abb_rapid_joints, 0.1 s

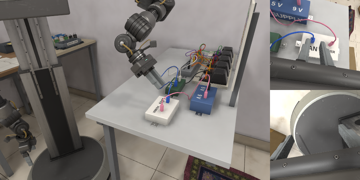R joints 2 -1 -115 16 -2 -16 32, 55 -170 453, 0 0 -100, -99 11 -1, 110. L joints 32 60 -67 123 -58 -84 -23, 431 420 912, 60 39 -69, 55 -84 0, 23. Torso joints 860. Base. Camera 958 64 1239, -79 37 -48, 44 90 -4
T_ROB_R: MoveAbsJ [1.9,-1.2,-115.5,15.8,-2.2,-16.3,32.4], vmax, fine, tool0;
T_ROB_R: g_MoveTo 110.0;
T_ROB_L: MoveAbsJ [31.9,59.7,-67.1,123.4,-57.8,-83.8,-22.6], vmax, fine, tool0;
T_ROB_L: g_MoveTo 22.8;
Set_torso [860.0];
Set_base [0.0,0.0,0.0];

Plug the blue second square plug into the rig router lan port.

T_ROB_R: MoveAbsJ [2.4,-0.3,-115.5,18.1,-2.3,-17.6,32.5], vmax, fine, tool0;
T_ROB_L: MoveAbsJ [18.6,60.2,-51.4,127.6,-45.3,-85.6,-42.4], vmax, fine, tool0;
Set_torso [859.0];
Set_base [-0.1,0.1,0.0];
